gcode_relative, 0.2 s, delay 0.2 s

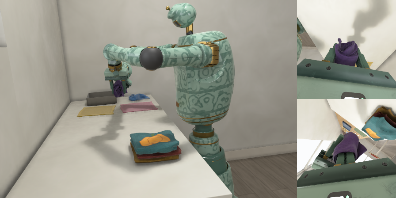R 475 59 1062, 22 92 -32, -68 -10 -73, 3. L 477 67 1049, -6 -30 -95, 97 -25 1, 49. Base. Camera 506 1372 1282, -13 -97 -22, -99 15 -6

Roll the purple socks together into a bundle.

T1 G91 G1 X0.0 Y0.0 Z0.0 A0.0 B0.0 C0.0 S0.5
T2 G91 G1 X0.0 Y0.0 Z0.0 A0.0 B0.0 C0.0 S47.9
